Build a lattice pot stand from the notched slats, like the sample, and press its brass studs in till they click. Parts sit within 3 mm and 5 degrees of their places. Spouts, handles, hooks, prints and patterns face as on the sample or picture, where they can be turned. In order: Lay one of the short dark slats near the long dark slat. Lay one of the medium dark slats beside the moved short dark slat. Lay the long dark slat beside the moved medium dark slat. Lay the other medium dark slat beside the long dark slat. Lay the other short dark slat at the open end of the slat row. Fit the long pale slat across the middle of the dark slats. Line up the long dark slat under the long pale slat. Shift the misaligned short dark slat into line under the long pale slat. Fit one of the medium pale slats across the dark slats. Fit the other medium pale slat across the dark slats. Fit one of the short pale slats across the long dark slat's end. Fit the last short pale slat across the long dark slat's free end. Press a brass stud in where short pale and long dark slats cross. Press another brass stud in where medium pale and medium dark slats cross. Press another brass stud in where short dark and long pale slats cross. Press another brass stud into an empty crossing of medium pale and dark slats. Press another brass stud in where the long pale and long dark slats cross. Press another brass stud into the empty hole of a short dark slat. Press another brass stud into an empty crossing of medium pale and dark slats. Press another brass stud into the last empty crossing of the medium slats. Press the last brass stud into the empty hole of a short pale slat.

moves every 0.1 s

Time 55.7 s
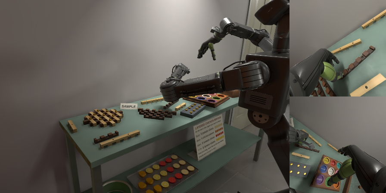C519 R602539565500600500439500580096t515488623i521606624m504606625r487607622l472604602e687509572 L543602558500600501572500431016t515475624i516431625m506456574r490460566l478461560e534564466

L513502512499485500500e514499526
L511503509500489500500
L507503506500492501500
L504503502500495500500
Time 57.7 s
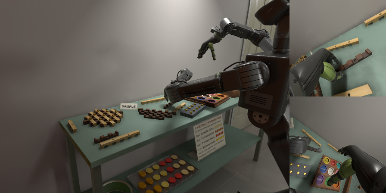C519 R602539565500600500439500580096t515488623i521606624m504606625r487607622l472604602e687509571 L548613562500600500583500444016t515475624i516431625m506456574r490460566l478461560e541569476

L500510499
hold
L501500499
Lt499496500i499504500
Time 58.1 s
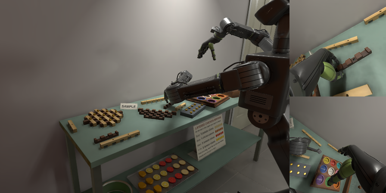C519 R602539565500600500439500580096t515488623i521606624m504606625r487607622l472604602e687509571 L548615562500600500583500444016t515475624i516431625m506456574r490460566l478461560e541570475

Lt499489501i500510501
Li501510501
Lt501497499i501503499
Lt501493497i501508497m500500498r500499498l501500498
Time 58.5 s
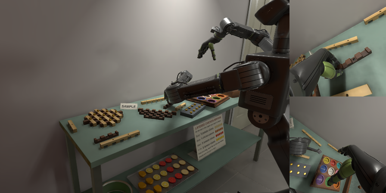C519 R602539565500600500439500580096t515488623i521606624m504606625r487607622l472604602e687509571 L548615562500600500583500444006t515468625i516438626m506456574r490460566l478461560e541570475

Lt501490496i501510496m500500497r500500497
Lt501489497m500500497r500500497l501500497
Lm500500497r500500497
Lm500500497r500500497l501500498
Lm500500497r500500497l500500498
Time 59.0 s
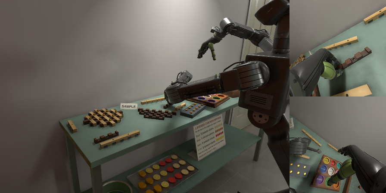C519 R602539565500600500439500580096t515488623i521606624m504606625r487607622l472604602e687509571 L548615562500600500583500444005t515467624i515439625m506456570r490460562l479461556e541570475

Lm500500497r500500497l500500498
L500498499
L500495499m500500497r500499497l500499498
L500490499
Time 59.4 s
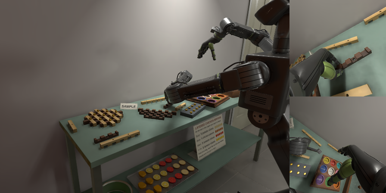C519 R602539565500600500439500580096t515488623i521606624m504606625r487607622l472604602e687509571 L548614562500600500583500444005t515467624i515439625m506456566r490460558l479460554e541570475

L500483499m500500497l500499498
L500478499500501500500
L497481496500506500500m500499498r500499499l500499499e491487495
L492486492500511500500e487491486
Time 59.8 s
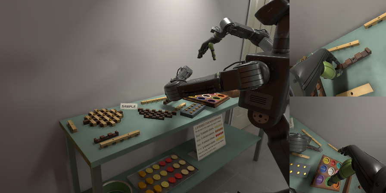C519 R602539565500600500439500580096t515488623i521606624m504606625r487607622l472604602e687509571 L547607562500600500580500441005t515467624i515439625m506455563r490459557l478459552e539566475

L488490489500515500500e485495479
L487494488500517499500r499498499e485496476
L486495488500518499500
L486496488501518500500
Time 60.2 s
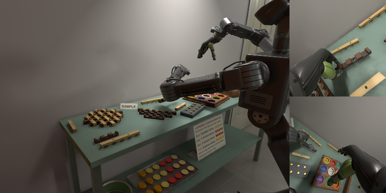C519 R602539565500600500439500580096t515488623i521606624m504606625r487607622l472604602e687509572 L542604557500600500563500423006t515467624i515439625m506455563r490457556l478458551e533564465

L487497488501518500500
L487497488500518500500
L486498488500518499500
L486499488500517499500
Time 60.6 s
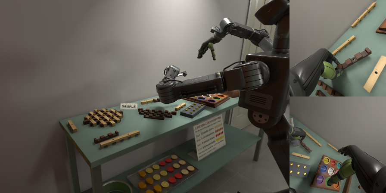C519 R602539565500600500439500580096t515488623i521606624m504606625r487607622l472604602e687509572 L536603553501600500540500408006t515467624i515439625m506455563r490457556l478458551e528562455

L486499488500518500500
L487499488500518500500
L487500488500518500500
L487500488500518500500
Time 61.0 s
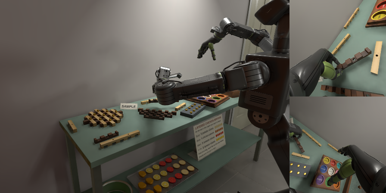C519 R602539565500600500439500580096t515488623i521606624m504606625r487607622l472604602e687509572 L529604548501600500514500401006t515467624i515439625m506455563r490457556l478458551e526561447

L487501488500518499500
L487502489500518499500
L488503490500517500500
L489503490500515500500e499498499
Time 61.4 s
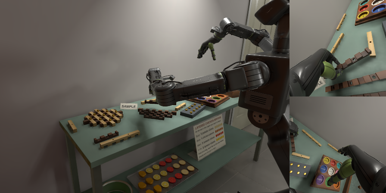C519 R601539565500600500439500580096t515488623i521606624m504606625r487607622l472604602e687509572 L523605543502600500488500401006t515467624i515439625m506455563r490457556l478458551e526561444

L492505492500512500500
L495505495500509500500
L498503497500505500500
hold
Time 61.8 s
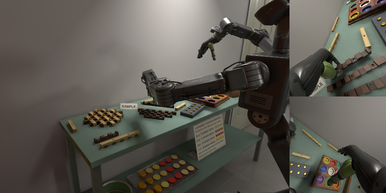C519 R601539565500600500439500580096t515488623i521606624m504606625r487607622l472604602e687509571 L520607541502600500474500403006t515467624i515439625m506455563r490457556l478458551e526561444

hold
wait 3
L502499500
hold
hold
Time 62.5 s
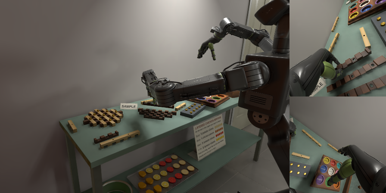C519 R601539565500600500439500580096t515488623i521606624m504606625r487607622l472604602e687509571 L520608541502600500474500403006t515467624i515439625m506455563r490457556l478458551e526561444

hold
L501507499
L501514499500501499500
L501515499
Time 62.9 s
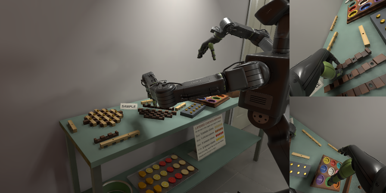C519 R602539565500600500439500580096t515488623i521606624m504606625r487607622l472604602e687509571 L520612540503600500474500404006t515467624i515439625m506455563r490457556l478458551e526563444

L501511500
L501508500
L501505500
hold
